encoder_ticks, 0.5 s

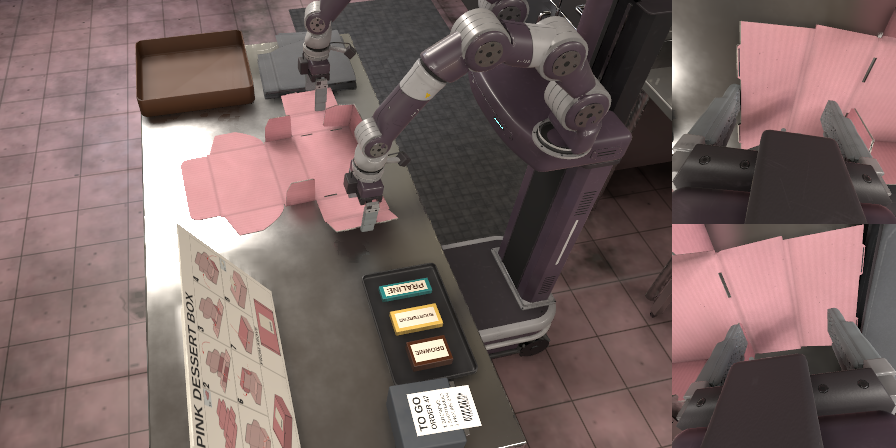R joints 9 45 11 85 6 36 -16, 528 -250 70, 6 5 -100, 5 -100 -5, 93. L joints -1 34 30 80 5 33 -1, 510 169 57, 6 -5 -100, 3 -100 6, 92. Torso joints 767. Base. Camera 791 1061 1086, -16 -63 -76, -97 23 1
2151,2555,2179,3017,2111,2459,1866,93,2036,2437,2390,2954,2111,2419,2032,92,767,0,0,2048

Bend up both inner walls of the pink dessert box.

2199,2634,2190,2961,2121,2429,1808,93,2089,2484,2405,2930,2125,2385,1963,92,767,0,0,2048
